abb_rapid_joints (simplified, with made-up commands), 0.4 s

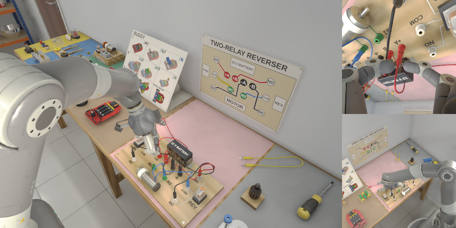R joints 33 24 57 115 -67 72 -19, 547 40 919, 14 -31 -94, 67 73 -14, 15, tips 0 -20 158, 30 124 157, 0 18 160, -30 124 157. Torso joints 650. Base. Camera 212 -388 1553, 52 54 -66, 70 -72 -3
MoveAbsJ [33.0,24.2,57.4,114.7,-66.9,71.6,-19.1], v10, fine, tool0;
g_MoveTo 14.9;
Set_thumb [0.0,-20.1,157.8];
Set_index [30.3,124.5,157.3];
Set_middle [0.0,18.1,160.1];
Set_ring [-30.3,124.4,157.3];
Set_torso [649.9];
Set_base [0.0,0.0,0.0];

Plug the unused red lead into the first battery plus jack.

MoveAbsJ [46.0,29.5,64.3,109.8,-53.5,71.3,-33.8], v150, fine, tool0;
g_MoveTo 14.6;
Set_thumb [0.0,-20.0,157.9];
Set_index [30.3,124.7,157.2];
Set_middle [0.0,17.9,160.2];
Set_ring [-30.3,124.9,156.9];
